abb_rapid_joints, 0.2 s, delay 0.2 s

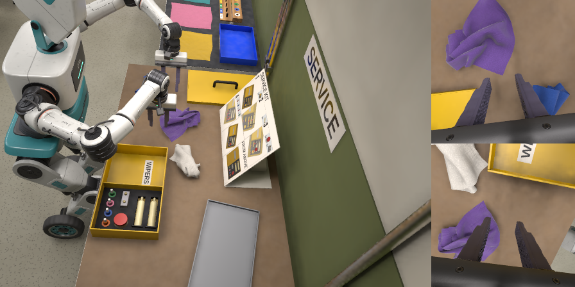R joints 108 41 -95 102 -71 86 -26, 446 -136 111, 0 15 -99, -100 4 0, 46. L joints 114 27 -106 88 -63 78 -35, 490 74 109, 0 -18 -98, -100 3 0, 45. Torso joints 239. Base. Camera 471 -1063 1131, 15 62 -77, 99 -8 13
T_ROB_R: MoveAbsJ [108.2,41.0,-94.6,102.5,-71.0,86.4,-26.3], vmax, fine, tool0;
T_ROB_R: g_MoveTo 46.0;
T_ROB_L: MoveAbsJ [113.8,26.7,-105.5,87.8,-63.0,78.1,-34.7], vmax, fine, tool0;
T_ROB_L: g_MoveTo 45.1;
Set_torso [238.6];
Set_base [0.0,0.0,0.0];

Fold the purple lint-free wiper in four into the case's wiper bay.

T_ROB_R: MoveAbsJ [104.1,36.8,-94.8,94.7,-72.4,86.8,-45.7], vmax, fine, tool0;
T_ROB_R: g_MoveTo 41.5;
T_ROB_L: MoveAbsJ [109.8,23.8,-104.4,84.8,-64.7,79.3,-49.2], vmax, fine, tool0;
Set_base [-0.1,0.0,0.0];
